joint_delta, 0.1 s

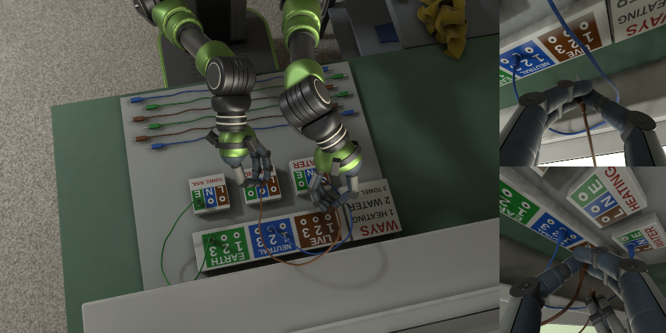R joints -22 18 98 148 62 73, 692 -17 139, 52 34 -79, -74 64 -21, 0, tips 0 -8 144, 12 -1 142, -12 11 146. L joints -16 30 84 134 70 89, 777 117 163, 61 -9 -78, 40 89 22, 0, tips 0 8 144, 12 1 142, -12 -11 147. Torso joints 547. Base. Camera 899 -114 992, -27 9 -96, 20 98 4

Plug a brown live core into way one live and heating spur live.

R496486466486460529500t500512495i500496498m500478489 L497488444478461558500t500489495i500504498m500522489 B500500500
